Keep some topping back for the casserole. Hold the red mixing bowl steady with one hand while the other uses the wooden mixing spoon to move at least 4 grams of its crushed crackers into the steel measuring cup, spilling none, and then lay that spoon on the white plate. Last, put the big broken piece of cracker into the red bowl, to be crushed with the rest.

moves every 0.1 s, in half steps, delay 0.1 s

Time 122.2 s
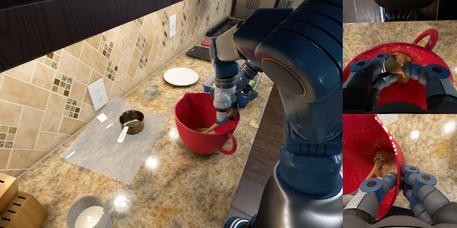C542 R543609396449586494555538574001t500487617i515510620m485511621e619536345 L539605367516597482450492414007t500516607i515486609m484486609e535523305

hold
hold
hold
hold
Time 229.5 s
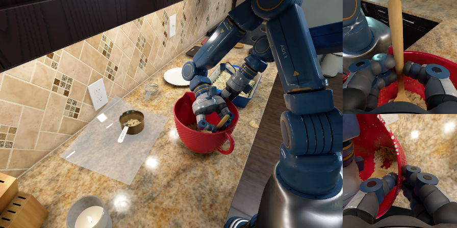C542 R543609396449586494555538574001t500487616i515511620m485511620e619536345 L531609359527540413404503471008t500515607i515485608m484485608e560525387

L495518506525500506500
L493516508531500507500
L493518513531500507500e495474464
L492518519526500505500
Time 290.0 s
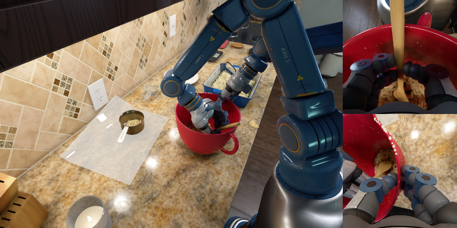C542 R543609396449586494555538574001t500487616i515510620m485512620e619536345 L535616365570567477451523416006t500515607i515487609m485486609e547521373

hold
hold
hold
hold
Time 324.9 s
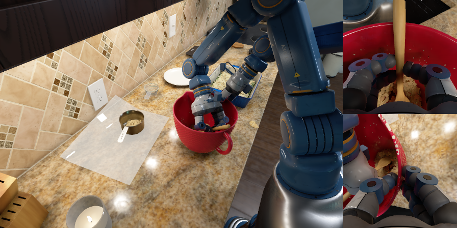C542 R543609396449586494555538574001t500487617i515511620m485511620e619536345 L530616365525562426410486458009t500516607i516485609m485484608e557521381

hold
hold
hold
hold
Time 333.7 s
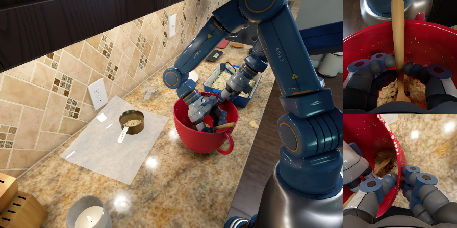C542 R543609396449586494555538574001t500487617i515511620m485511621e619536345 L533617367561563453432511427011t500517607i516484609m485484608e549524380

L500498500500498497500
L500498500505490494500
L500500500510482490500
L500500500508486491500
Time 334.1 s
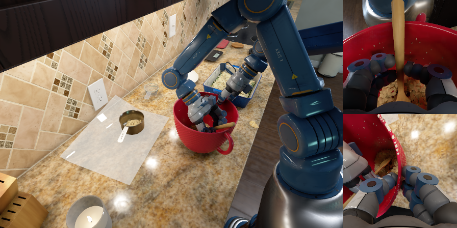C542 R543609396449586494555538574001t500487616i515511620m485511621e619536345 L533617367564562456435514425011t500517606i516484609m485484608e548525380

hold
hold
L502500499
hold
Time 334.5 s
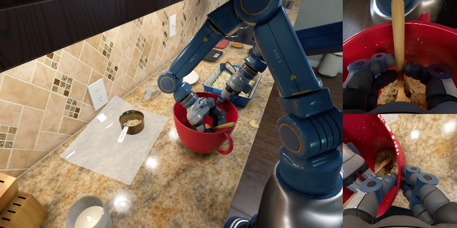C542 R543609396449586494555538574001t500487616i515511620m485511621e619536345 L533617367569561462440519422011t500517606i516484609m485484608e546526380

Lt500502502i500501501m500502501
Lt500500501i500501500m500501500
Lt500497498i500503498m500503498
Lt500494496i500505497m500504497
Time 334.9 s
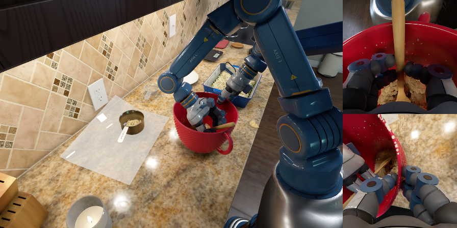C542 R543609396449586494555538574001t500487616i515511620m485511621e619536345 L533617367569561462440519422012t500518607i516484609m485484609e546525380

Lt500495497i500504498m500503498
Lm500503499
hold
hold
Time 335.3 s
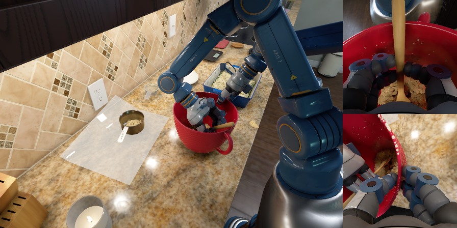C542 R543609396449586494555538574001t500487616i515511620m485511621e619536345 L533617367569561462440519422008t500516606i516486608m485485608e546525380

Lt500497498
hold
Lm500502499
Lt500497499
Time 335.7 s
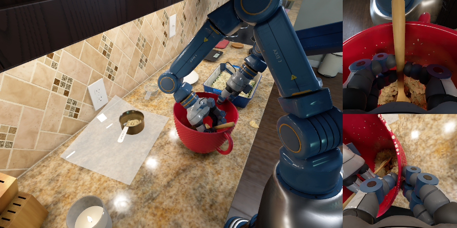C542 R543609396449586494555538574001t500487616i515511620m485511621e619536345 L533617367569561462440519422008t500516606i516486608m485486608e546525380

hold
Ri501497499m499498499 Li500502499
hold
hold
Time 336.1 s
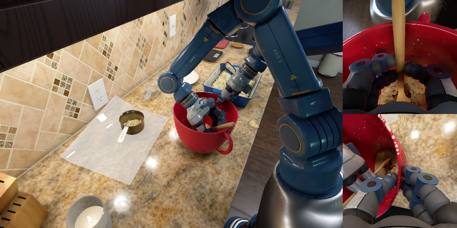C542 R543609396449586494555538574001t500487616i515511620m485511621e619536345 L533617367569561462440519422008t500517607i516486608m485486608e546525380

hold
Lm500501500
hold
Li500501500
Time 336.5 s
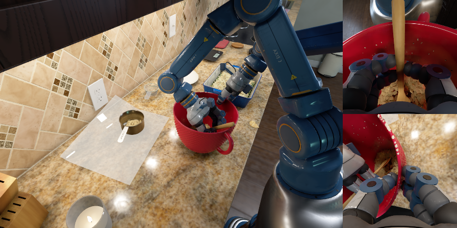C542 R543609396449586494555538574001t500487616i515511620m485511621e619536345 L533617367569561462440519422008t500517607i516486608m485486608e546525380

Lt500498499
hold
hold
hold
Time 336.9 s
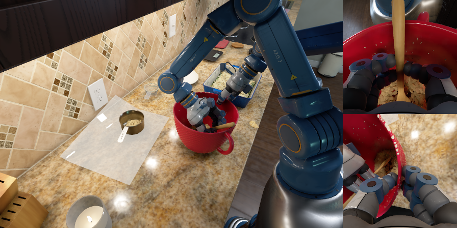C542 R543609396449586494555538574001t500487616i515511620m485511621e619536345 L533617367569561462440519422009t500517607i516486609m485485609e546525380

hold
Lm500501500
hold
hold
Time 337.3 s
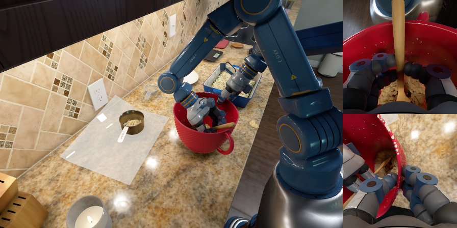C542 R543609396449586494555538574001t500487616i515511620m485511621e619536345 L533617367569561462440519422009t500517607i516486609m485485609e546525380

hold
Lt500499499
hold
Ri500497498m501498499 Li500501500
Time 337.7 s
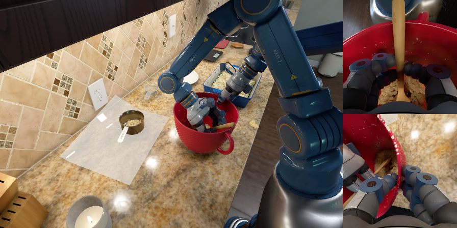C542 R543609396449586494555538574001t500487616i515511620m485511621e619536345 L533617367569561462440519422009t500517607i516486609m485485609e546525380

hold
Lt500498498
hold
Lt500498499
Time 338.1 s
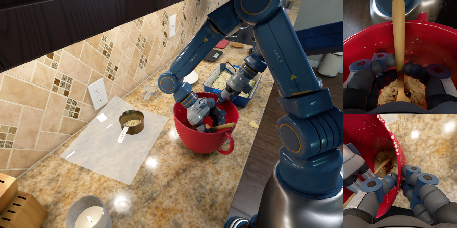C542 R543609396449586494555538574001t500487616i515511620m485511621e619536345 L533617367569561462440519422009t500517607i516486609m485485609e546525380

Lt500499500
L501498502t500500501i500499500m500499500
Lt500501500
Lt500502500i500498500m500498500
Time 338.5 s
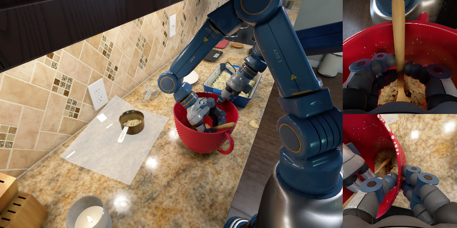C542 R543609396449586494555538574001t500487616i515511620m485511621e619536345 L533617367569561462440519422010t500517608i516485610m485485609e546525380

Lt500503500i500497500m500497500
Li500498500
Lt500501500i500497500
hold
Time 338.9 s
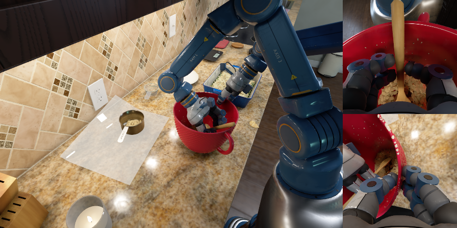C542 R543609396449586494555538574001t500487616i515511620m485511621e619536345 L533617367569561462440519422014t500519608i516483610m485482609e546525379

hold
hold
Lt500501500
hold
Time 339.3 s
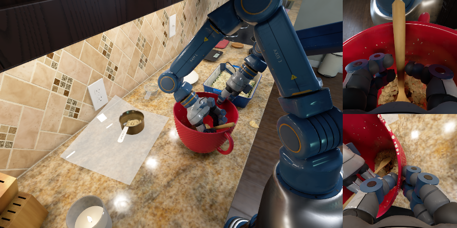C542 R543609396449586494555538574001t500487616i515511620m485511621e619536345 L533617367569561462440519422016t500520608i516481610m485482610e546525379

hold
hold
hold
hold
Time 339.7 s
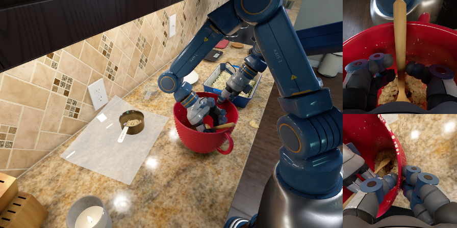C542 R543609396449586494555538574001t500487616i515511620m485511621e619536345 L533617367569561462440519422017t500521608i516481610m485482610e546525379

hold
hold
hold
hold
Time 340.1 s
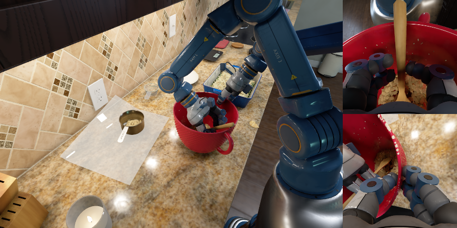C542 R543609396449586494555538574001t500487616i515511620m485511621e619536345 L533617367569561462440519422017t500521608i516481610m485482610e546525379

hold
hold
hold
hold
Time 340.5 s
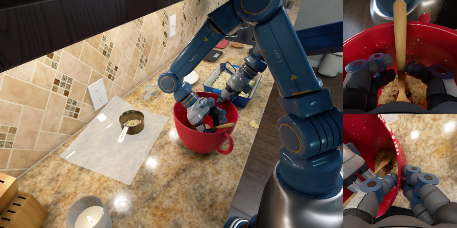C542 R543609396449586494555538574001t500487616i515511620m485511621e619536345 L533617367569561462440519422017t500521608i516481610m485482610e546525379

hold
hold
hold
hold
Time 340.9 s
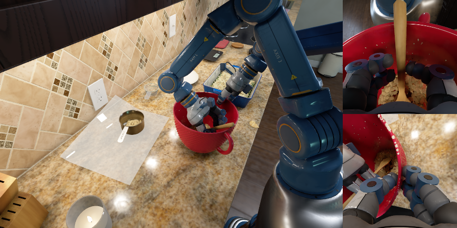C542 R543609396449586494555538574001t500487616i515512620m485511621e619536345 L533617367569561462440519422017t500521608i516481610m485482610e546525379

hold
hold
hold
hold
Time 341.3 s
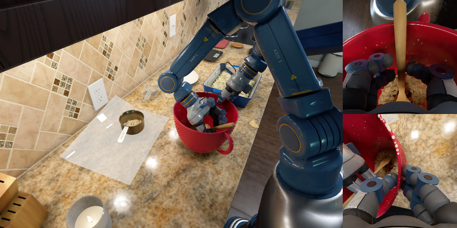C542 R543609396449586494555538574001t500487616i515512620m485511621e619536345 L533617367569561462440519422017t500521608i516481610m485482610e546525379

hold
hold
hold
hold
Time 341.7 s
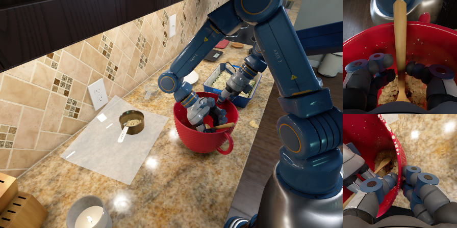C542 R543609396449586494555538574001t500487616i515512620m485511621e619536345 L533617367569561462440519422017t500521608i516481610m485482610e546525379

hold
hold
hold
hold
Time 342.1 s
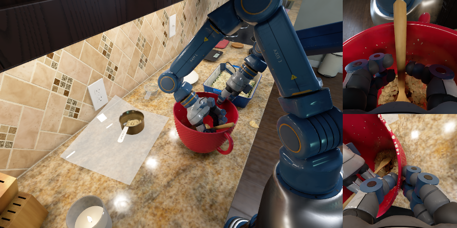C542 R543609396449586494555538574001t500487616i515512620m485511621e619536345 L533617367569561462440519422017t500521608i516481610m485482610e546525379

hold
hold
hold
hold
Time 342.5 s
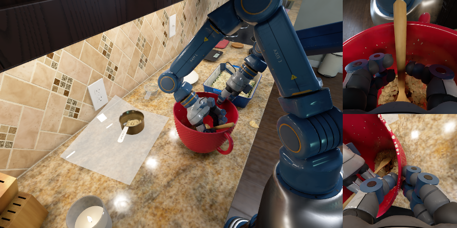C542 R543609396449586494555538574001t500487616i515512620m485511621e619536345 L533617367569561462440519422017t500521608i516481610m485482610e546525379

hold
hold
hold
hold
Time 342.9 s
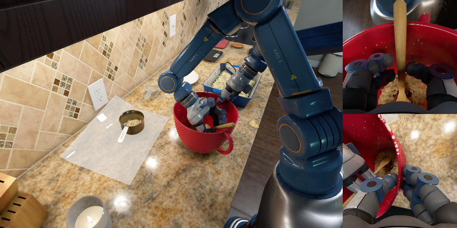C542 R543609396449586494555538574001t500487616i515512620m485511621e619536345 L533617367569561462440519422017t500521608i516481610m485482610e546525379

hold
hold
Li500501500m500501500
Lt500497500i500503500m500502500
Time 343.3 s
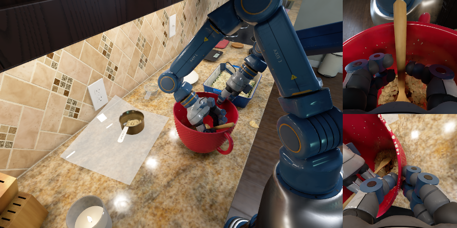C542 R543609396449586494555538574001t500487616i515512620m485511621e619536345 L533617367569561462440519422017t500521608i516481610m485482610e546525379

Ri499497499m500497499 Lt500497499i500503499m500503499
Lt500498500i500503500m500503500
Lt500499499i500502499m500502499
Lt500496498i500504498m500504498
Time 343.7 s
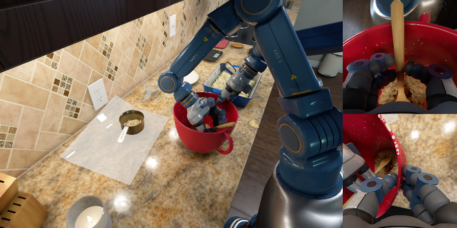C542 R543609396449586494555538574001t500487616i515512620m485511621e619536345 L533617367569561462440519422013t500518607i516483609m485484609e546525379

Lt500494496i500505497m500505497
hold
Lt500496498
L500500500
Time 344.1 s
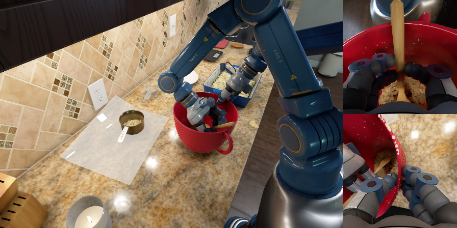C542 R543609396449586494555538574001t500487616i515511620m485511621e619536345 L533617367569561462440519422009t500517606i516485608m485486608e546525379

hold
Li500503499m500503499
hold
Lt500497498m500502499
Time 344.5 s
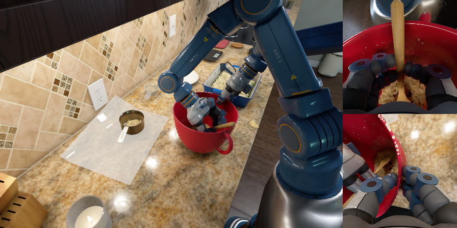C542 R543609396449586494555538574001t500487616i515511620m485511621e619536345 L533617367569561462440519422009t500517607i516486608m485486608e546525380

hold
Li500502499
Lt500498499
hold
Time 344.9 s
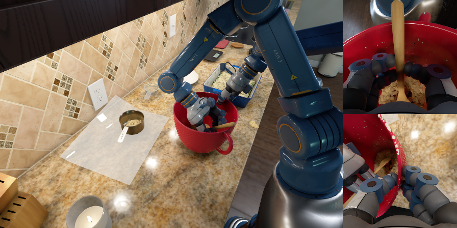C542 R543609396449586494555538574001t500487616i515511620m485511621e619536345 L533617367569561462440519422009t500517607i516486609m485486609e546525380

hold
Lm500501499
hold
hold
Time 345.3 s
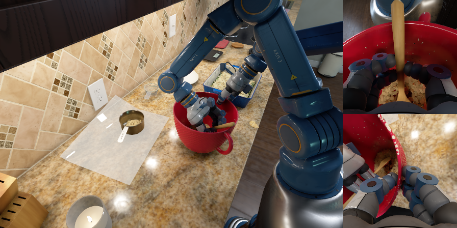C542 R543609396449586494555538574001t500487616i515511620m485511621e619536345 L533617367569561462440519422009t500517607i516486609m485486609e546525380

hold
hold
hold
hold
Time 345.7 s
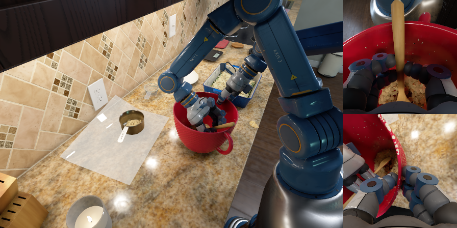C542 R543609396449586494555538574001t500487616i515511620m485511621e619536345 L533617367569561462440519422009t500517607i516486609m485485609e546525380

hold
Lt500495497i500504497m500504498
Lt500492495i500506496m500506497
Lt500491494i500507495m500507496
